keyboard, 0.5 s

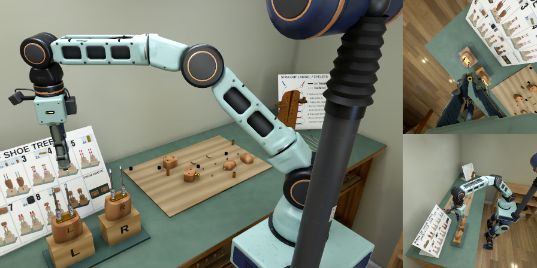R -340 463 717, 1 100 -1, -26 1 96, 11. Base. Camera 811, 1 47 88, 100 -3 0

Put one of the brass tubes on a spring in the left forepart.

> a25 f8 s22 x11
